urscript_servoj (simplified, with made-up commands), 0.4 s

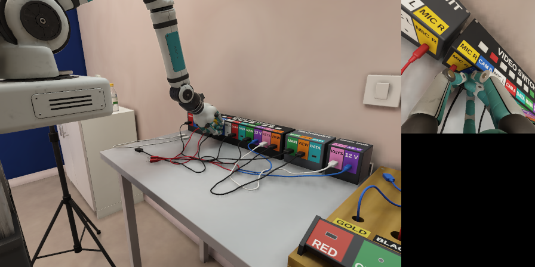R joints -12 51 113 18 -32 97, 679 96 65, 73 -1 -68, -17 -97 -17, 6, tips 0 -10 144, 8 -2 143, -2 3 137, -6 18 145, -14 -13 145. Torso joints 807. Base. Camera -31 -608 350, 62 72 -29, 75 -66 -3
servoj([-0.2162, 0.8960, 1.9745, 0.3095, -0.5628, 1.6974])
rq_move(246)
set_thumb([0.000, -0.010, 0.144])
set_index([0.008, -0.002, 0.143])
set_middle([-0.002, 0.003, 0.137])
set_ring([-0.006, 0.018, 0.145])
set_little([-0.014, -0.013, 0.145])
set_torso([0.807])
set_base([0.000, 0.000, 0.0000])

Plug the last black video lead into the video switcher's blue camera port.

servoj([-0.2222, 0.8645, 2.0057, 0.3202, -0.5728, 1.6973])
rq_move(242)
set_thumb([0.000, -0.012, 0.143])
set_index([0.010, -0.003, 0.142])
set_middle([-0.001, 0.004, 0.137])
set_ring([-0.007, 0.019, 0.145])
set_little([-0.017, -0.013, 0.144])
set_base([0.000, 0.000, -0.0005])
